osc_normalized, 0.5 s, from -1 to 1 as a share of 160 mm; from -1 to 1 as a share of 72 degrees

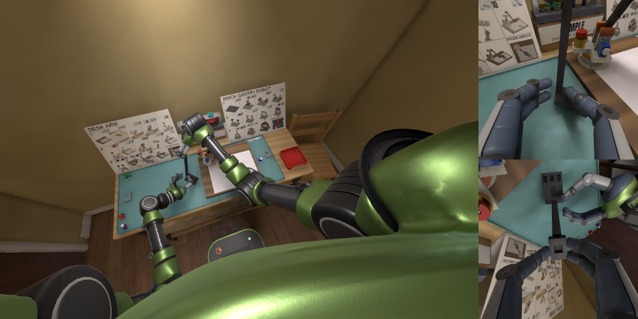R 600 106 196, -13 60 -79, -81 39 43, 20, tips 0 -18 145, 12 19 146, -12 19 146. L 524 145 89, 81 -33 -49, -43 -89 -12, 20, tips 0 19 146, 12 -18 146, -12 -18 147. Base. Camera 97 -21 890, 47 -17 -87, -33 -94 0

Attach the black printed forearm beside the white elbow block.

[-0.225, -0.236, 0.324, -0.098, -0.048, 0.022, 0.92, 0.000, 0.000, 0.000, 0.000, 0.000, 0.000, 0.000, 0.000, 0.000, -0.229, 0.599, -0.004, 0.163, 0.362, 0.423, 0.59, 0.000, 0.024, 0.000, 0.000, -0.020, 0.000, 0.000, -0.019, 0.000, 0.000, 0.000, 0.000]
